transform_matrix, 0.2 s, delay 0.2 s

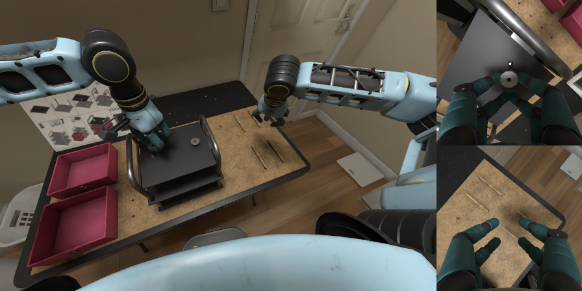R 471 -270 207, 32 -27 -91, -64 -77 0, 30, tips 18 -23 131, 19 23 131, -19 23 131, -19 -23 131. L 400 108 253, 0 0 -100, 67 75 0, 20, tips 18 18 131, 19 -19 131, -19 -6 130, -19 5 130. Base. Camera 125 -14 584, 56 -11 -82, -19 -98 0
right matrix: 0.693 -0.644 0.325 0.471 -0.584 -0.765 -0.271 -0.270 0.423 -0.001 -0.906 0.207; gripper: 0.030; thumb: 0.018 -0.023 0.131; index: 0.019 0.023 0.131; middle: -0.019 0.023 0.131; ring: -0.019 -0.023 0.131
left matrix: -0.746 0.666 -0.001 0.400 0.666 0.746 0.001 0.108 0.002 0.000 -1.000 0.253; gripper: 0.020; thumb: 0.018 0.018 0.131; index: 0.019 -0.019 0.131; middle: -0.019 -0.006 0.130; ring: -0.019 0.005 0.130
base: 0.000 0.000 0.000

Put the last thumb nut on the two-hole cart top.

right matrix: 0.693 -0.644 0.325 0.471 -0.583 -0.765 -0.272 -0.270 0.424 -0.001 -0.906 0.207
left matrix: -0.746 0.666 0.005 0.395 0.666 0.746 -0.008 0.115 -0.009 -0.003 -1.000 0.246; gripper: 0.006; thumb: 0.018 0.006 0.127; index: 0.020 0.002 0.122; middle: -0.019 0.010 0.122; ring: -0.019 -0.010 0.122
